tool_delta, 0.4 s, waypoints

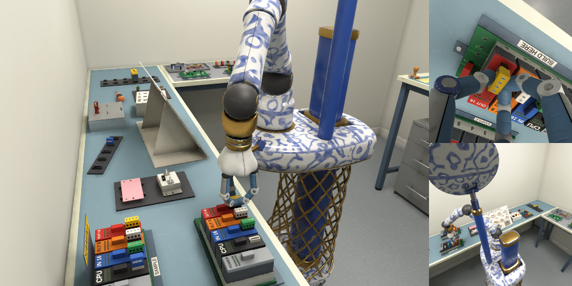R 50 480 649, -2 100 2, 31 3 -95, 8, tips 0 -15 146, 5 9 142, -5 9 142. Base. Camera 578, 0 45 89, 100 0 0

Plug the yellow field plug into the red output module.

R500500508500500500522t500533477i473478472m528478471 B500500500
